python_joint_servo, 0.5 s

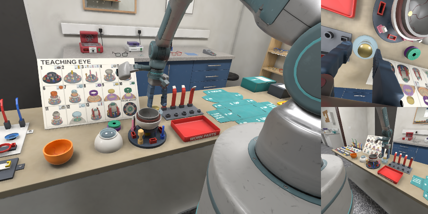R joints -1 57 89 10 35 -6, 636 33 90, -1 10 -100, 2 100 10, 56. Torso joints 370. Base. Camera -77 342 481, 79 -40 -46, -41 -91 8
arm.servo_j([-0.015, 0.986, 1.556, 0.167, 0.611, -0.107])
arm.gripper.move(0.056)
torso.move(0.370)
base.move(0.000, 0.000, 0.000)

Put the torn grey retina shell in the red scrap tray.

arm.servo_j([-0.063, 0.752, 1.886, 0.127, 0.502, -0.032])
arm.gripper.move(0.016)
